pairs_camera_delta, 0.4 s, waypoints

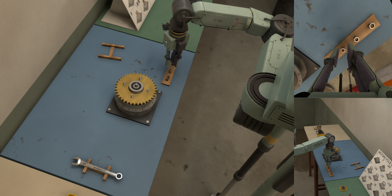R 98 -148 1191, -9 61 78, 87 -33 36, 21. Base. Camera 903, 8 -61 -79

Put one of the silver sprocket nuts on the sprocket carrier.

position x=-3 y=+17 z=+19 rotation rx=+0.4 ry=+0.3 rz=-0.2 grip=-4 | base forward=+0 left=+0 turn_left=+0.0
